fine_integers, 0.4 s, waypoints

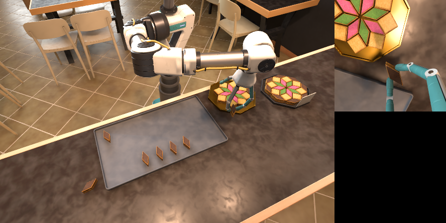R 564 31 76, -2 -5 -100, 97 -24 0, 105, tips 0 -138 177, 17 10 202, -17 9 202. Base. Camera 950 -452 721, -59 26 -77, 44 90 -4
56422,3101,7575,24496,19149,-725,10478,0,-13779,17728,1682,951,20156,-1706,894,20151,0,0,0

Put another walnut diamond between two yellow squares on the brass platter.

54531,15775,6632,27764,14281,-696,9003,0,-13697,17769,1423,845,20150,-1437,779,20072,14,-8,1
